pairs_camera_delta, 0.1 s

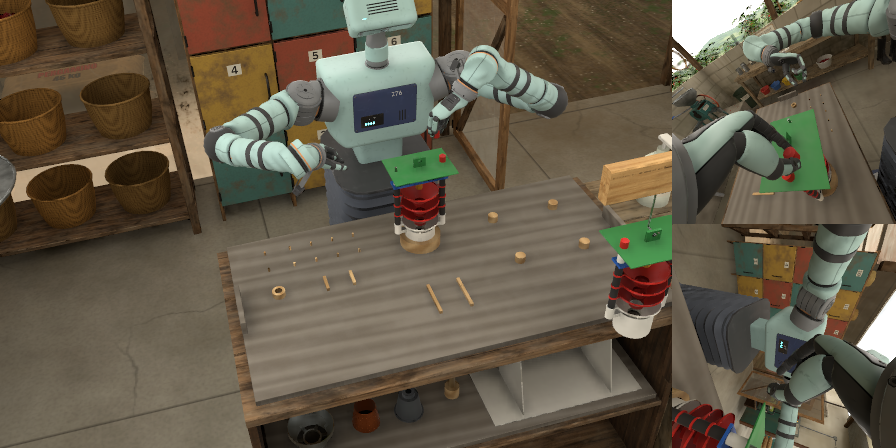R 15 -152 1838, 78 28 56, -29 -64 71, 7, tips 12 25 104, 13 53 106, 5 36 62. L 253 -232 1835, -8 64 76, 77 -45 46, 5, tips 13 -26 104, 13 -51 105, 5 -37 56. Base. Camera 1306, -8 -78 -62

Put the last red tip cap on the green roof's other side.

R: position x=+0 y=+0 z=+0 grip=+1 thumb thumb_x=+0 thumb_y=+0 thumb_z=+0 index index_x=+0 index_y=+0 index_z=+0 middle middle_x=+0 middle_y=+1 middle_z=+0 | L: position x=-48 y=+16 z=-20 rotation rx=-0.3 ry=-1.6 rz=-0.7 grip=-5 thumb thumb_x=+1 thumb_y=-5 thumb_z=-1 index index_x=+1 index_y=+5 index_z=-1 middle middle_x=+0 middle_y=+0 middle_z=+0
